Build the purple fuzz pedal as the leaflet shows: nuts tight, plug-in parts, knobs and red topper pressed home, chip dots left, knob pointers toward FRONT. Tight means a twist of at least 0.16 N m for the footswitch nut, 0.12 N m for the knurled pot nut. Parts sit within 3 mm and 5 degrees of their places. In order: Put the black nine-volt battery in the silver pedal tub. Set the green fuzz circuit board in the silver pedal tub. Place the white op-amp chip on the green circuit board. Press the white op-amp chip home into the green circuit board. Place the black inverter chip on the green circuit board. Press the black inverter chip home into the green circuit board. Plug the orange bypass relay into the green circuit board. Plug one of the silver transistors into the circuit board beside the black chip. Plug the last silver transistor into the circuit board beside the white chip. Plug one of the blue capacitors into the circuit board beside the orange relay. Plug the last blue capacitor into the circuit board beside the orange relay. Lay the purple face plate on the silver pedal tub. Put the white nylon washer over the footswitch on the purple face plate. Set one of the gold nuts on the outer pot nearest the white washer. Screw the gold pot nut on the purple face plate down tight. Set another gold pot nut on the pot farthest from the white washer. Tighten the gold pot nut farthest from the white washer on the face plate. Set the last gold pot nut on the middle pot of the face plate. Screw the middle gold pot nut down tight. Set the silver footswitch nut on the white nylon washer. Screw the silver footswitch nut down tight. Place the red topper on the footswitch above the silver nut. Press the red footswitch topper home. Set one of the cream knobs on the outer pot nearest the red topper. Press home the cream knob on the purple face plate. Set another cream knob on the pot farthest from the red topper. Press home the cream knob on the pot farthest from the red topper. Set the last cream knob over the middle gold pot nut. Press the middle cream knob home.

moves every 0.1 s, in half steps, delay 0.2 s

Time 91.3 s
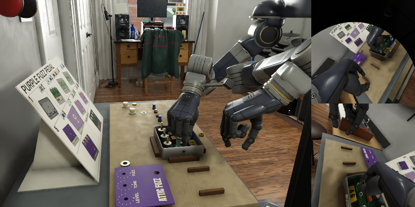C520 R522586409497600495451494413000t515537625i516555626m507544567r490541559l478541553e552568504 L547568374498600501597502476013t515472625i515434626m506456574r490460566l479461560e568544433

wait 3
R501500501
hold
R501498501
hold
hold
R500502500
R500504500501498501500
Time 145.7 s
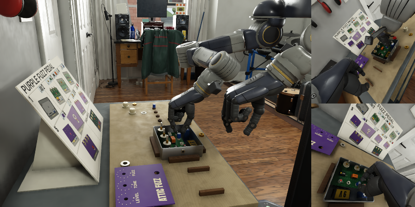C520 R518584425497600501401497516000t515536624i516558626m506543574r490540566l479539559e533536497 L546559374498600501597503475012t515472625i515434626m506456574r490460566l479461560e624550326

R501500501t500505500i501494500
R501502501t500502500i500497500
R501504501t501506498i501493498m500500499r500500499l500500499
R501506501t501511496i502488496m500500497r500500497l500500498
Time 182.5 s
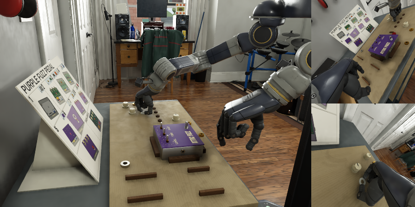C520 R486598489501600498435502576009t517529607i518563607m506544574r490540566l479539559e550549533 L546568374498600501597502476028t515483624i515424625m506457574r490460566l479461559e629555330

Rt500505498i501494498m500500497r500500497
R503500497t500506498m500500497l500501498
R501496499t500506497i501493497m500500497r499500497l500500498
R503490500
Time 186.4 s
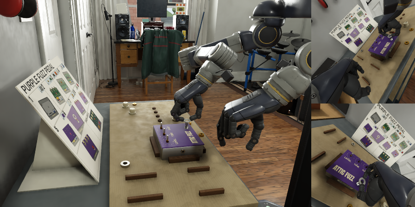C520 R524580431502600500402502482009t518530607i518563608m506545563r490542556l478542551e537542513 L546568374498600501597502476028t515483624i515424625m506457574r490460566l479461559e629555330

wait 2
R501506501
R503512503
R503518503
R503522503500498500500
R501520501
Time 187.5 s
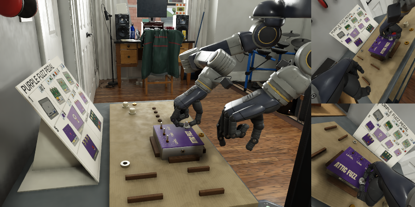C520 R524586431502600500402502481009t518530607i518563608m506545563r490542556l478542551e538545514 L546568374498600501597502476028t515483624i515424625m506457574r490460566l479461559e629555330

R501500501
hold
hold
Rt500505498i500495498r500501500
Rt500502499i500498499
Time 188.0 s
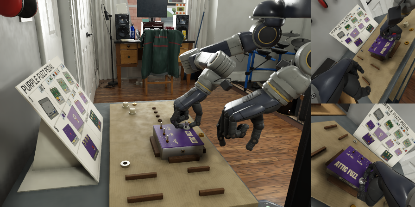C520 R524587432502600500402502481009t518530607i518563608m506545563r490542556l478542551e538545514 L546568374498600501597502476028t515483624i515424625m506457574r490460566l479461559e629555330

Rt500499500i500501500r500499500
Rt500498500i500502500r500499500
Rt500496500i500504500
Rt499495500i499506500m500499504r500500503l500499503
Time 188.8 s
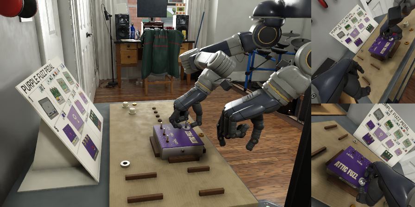C520 R524587431502600500402502481017t517524607i517569608m506543568r491541559l478541553e538545514 L546568374498600501597502476028t515483624i515424625m506457574r490460566l479461559e629555330

R501496501m500501503r499500502l501499503
R501494501r499500502
R501490501r500500502
R501482501l500500501
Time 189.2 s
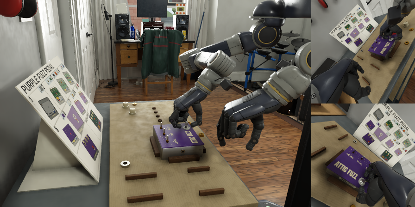C520 R524587431502600500402502481018t517524607i517569608m506544574r490540564l479539558e538545514 L546568374498600501597502476028t515483624i515424625m506457574r490460566l479461559e629555330

R503476503e493484499
R504476501
R501478501
R501486501
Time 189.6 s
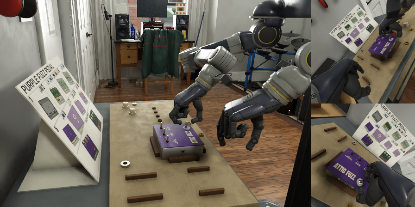C520 R525583432502600500402502481018t517524607i517569608m506544574r490541566l479539559e537543514 L546568374498600501597502476028t515483624i515424625m506457574r490460566l479461559e629555330

hold
hold
hold
R504494516500482500500t500502499i500498499
R507488533500460500500t501505499i501496499m500500498r500500498l500501499
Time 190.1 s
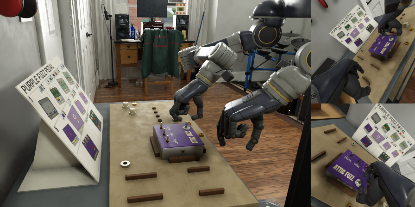C520 R525580432502600500402502481018t516524607i517569608m506544574r490541566l479539559e537542513 L546568374498600501597502476028t515483624i515424625m506457574r490460566l479461559e629555330

R511490551500436500500t500502500i500499500m500500501r500499500l500501500e540480612
R515498564500418497500t500503499i500498499m500500499r500500499l500500499
R516500565500416497500t500499500i500501501m500500501r500500501l500500501e572470625
R515500561499420499500i500501501e567454600
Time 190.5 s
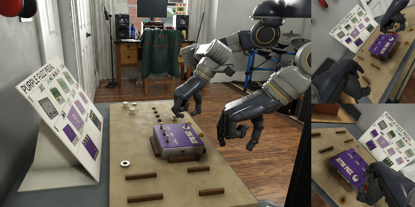C520 R526579438502600501411502454013t517527606i518567607m506544573r490540565l479539559e541539527 L546568374498600501597502476028t515483624i515424625m506457574r490460566l479461559e629555330

R513506557500424500500e558458577
R512514555500428500500e552482553
R512522552499432499500
R509536544497442500500
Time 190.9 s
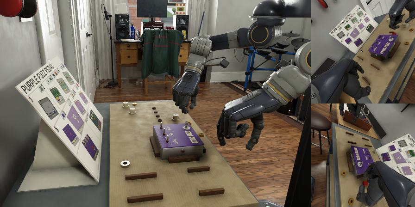C520 R529580451501600503454503411014t517527606i517568608m506543574r490540566l478539560e555531550 L546568374498600501597502476028t515483624i515424625m506457574r490460566l479461559e629555330

R508548534499454501500
R507546521500472500500
R503534509500488500500
R503518503503496500500
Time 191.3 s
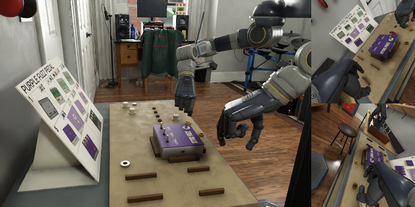C520 R530587461500600502495502400015t517526606i517568608m506543574r490540566l478539560e563535555 L546568374498600501597502476028t515483624i515424625m506457574r490460566l479461559e629555330

hold
hold
hold
hold
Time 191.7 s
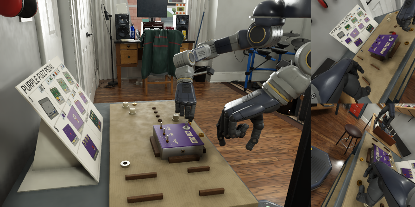C520 R531592462500600503501503400015t517526606i517568608m506543574r490540566l478539560e564538554 L546568374498600501597502476028t515483624i515424625m506457574r490460566l479461559e629555330

R500504500
R500510500499500501500e500500500
R503516500
R501520501
R501518501
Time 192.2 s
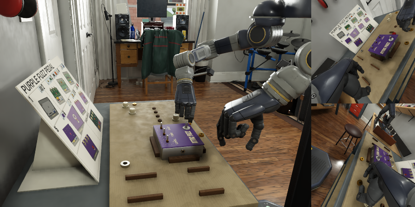C520 R531593462500600503501503400015t517526606i517568608m506543574r490540566l478539560e564538554 L546568374498600501597502476028t515483624i515424625m506457574r490460566l479461559e629555330

R501514501
R500510500
R501506499
hold
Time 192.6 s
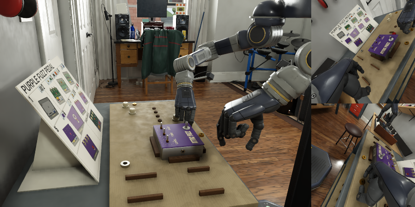C520 R531597462500600503501503400015t517526606i517568608m506543574r490540566l478539560e565540554 L546568374498600501597502476028t515483624i515424625m506457574r490460566l479461559e629555330

hold
Rt500504501i500497501
Ri500496500
Rt500504500i500495500
Ri501495500
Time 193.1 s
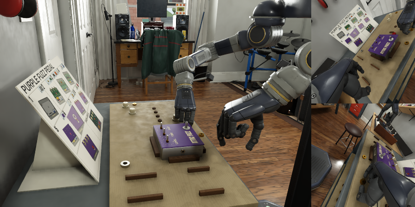C520 R530598462500600502501502400013t517527606i517567607m506543574r490540566l478539560e565540554 L546568374498600501597502476028t515483624i515424625m506457574r490460566l479461559e629555330

Rt500502500i500495501
Rt500502500
Rt501503500i501495500
Rt501499499i501498499
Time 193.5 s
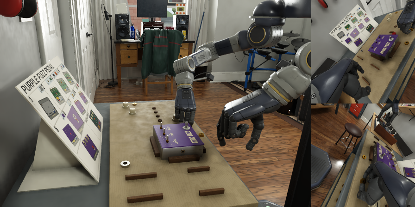C520 R531598462500600502501502400007t517531607i518562608m506543574r490540566l478539560e565540554 L546568374498600501597502476028t515483624i515424625m506457574r490460566l479461559e629555330

Rt501502498i501496498m500500498r500500498l501500498
R501502504t501505497i501494497m500500497r500500497
Rt500506497m500500497l501500497
Rt500506497i501493497m500500497r500500497
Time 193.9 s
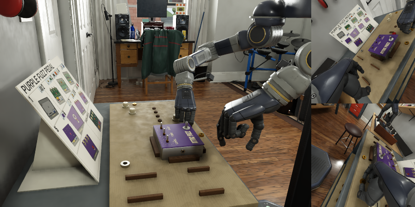C520 R531598462500600502501502400006t518531606i519561608m506544573r490540565l479539559e565540554 L546568374498600501597502476028t515483624i515424625m506457574r490460566l479461559e629555330

Rt500506498m500500497r500500497l500500498
R501496501m500500497r500500497l500500498
R501492501m500500497r500500497l500500498
R500486500m500500497l500501498
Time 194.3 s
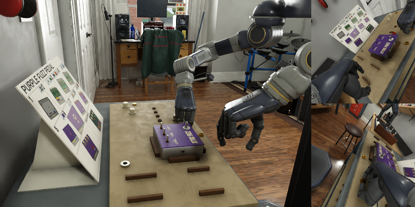C520 R531598462500600502501502400004t518533606i518560607m506544569r490540562l479539556e565540554 L546568374498600501597502476028t515483624i515424625m506457574r490460566l479461559e629555330

R500482500m500500497r500501497l500501498
R503482500
R503482500m500501498l500501498
R501484501r499501499
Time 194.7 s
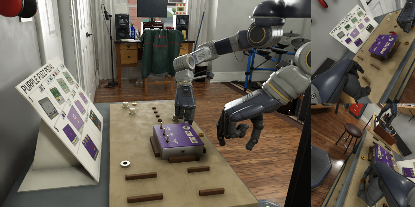C520 R530596462500600502501502400004t518533606i518560608m506544565r491540558l479540553e565539554 L546568374498600501597502476028t515483624i515424625m506457574r490460566l479461559e629555330

R500486500
hold
Rm500500499r500502499
R503498500
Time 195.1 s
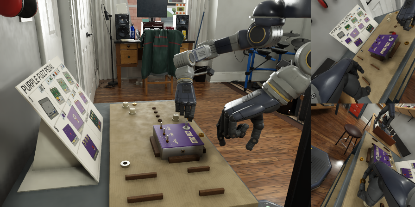C520 R530592462500600502501502400005t518533606i518560608m506545563r490542557l478541551e564538555 L546568374498600501597502476028t515483624i515424625m506457574r490460566l479461559e629555330

hold
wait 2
R499476496
R492454489e477472494
R474446467500504500500e455464480
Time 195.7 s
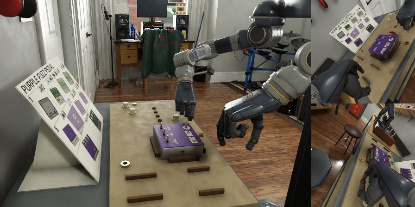C520 R531592462500600502501502400005t518533606i518560608m506545563r490543556l478541551e564538555 L546568374498600501597502476028t515483624i515424625m506457574r490460566l479461559e629555330

R455448446500510500500
R444462431500512500500
R437480424500512500500
R436492423500512500500e437490427
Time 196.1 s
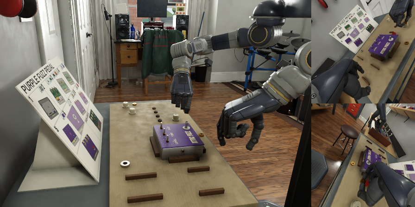C520 R525581455500600503497503400005t518533606i518560608m506545563r490543556l478541551e555531550 L546568374498600501597502476028t515483624i515424625m506457574r490460566l479461559e629555330

R436496426499512501500e446488427
R444498434500510503500e457492433
R455502446500508503500e467496440
R471510464499506501500e481502460
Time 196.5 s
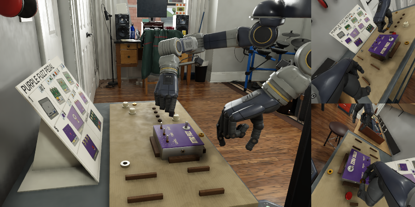C520 R511578438501600503488503401005t518533606i518560608m506545563r490543556l478541551e541528534 L546568374498600501597502476028t515483624i515424625m506457574r490460566l479461559e629555330

R483514483499504501500
R496510496
hold
R501500501
